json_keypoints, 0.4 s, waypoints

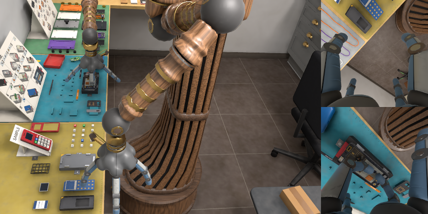R 399 -112 858, 0 0 -100, 0 100 0, 13, tips 0 -16 163, 141 0 162, 0 16 163, -140 0 163. L 262 686 1020, 0 0 -100, 0 -100 0, 195, tips 0 110 179, 110 0 179, 0 -110 179, -110 0 179. Base. Camera 255 1367 1937, -13 -76 -64, -99 9 9
{"right": {"points": [399.2, -112.0, 978.0, 398.8, -128.5, 858.0, 398.7, -95.4, 858.1], "thumb": [0.0, -16.2, 163.0], "index": [141.1, 0.1, 162.0], "middle": [0.3, 16.5, 162.6], "ring": [-139.6, 0.0, 162.9]}, "left": {"points": [262.1, 686.7, 1139.7, 261.8, 578.8, 1019.8, 261.9, 794.2, 1019.5], "thumb": [0.0, 109.8, 178.8], "index": [109.8, 0.0, 178.8], "middle": [0.0, -109.8, 178.8], "ring": [-109.8, 0.0, 178.8]}, "base": [0.0, 0.0, 0.000]}

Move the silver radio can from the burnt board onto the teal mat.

{"right": {"points": [399.6, -112.1, 986.2, 399.2, -128.9, 866.2, 399.1, -95.2, 866.3], "thumb": [0.0, -16.2, 162.5], "index": [145.4, 0.1, 158.3], "middle": [0.3, 16.7, 162.6], "ring": [-145.4, 0.0, 157.9]}, "left": {"points": [262.0, 686.4, 1139.8, 261.8, 578.6, 1019.9, 261.7, 794.0, 1019.7]}, "base": [0.1, 0.1, 0.000]}
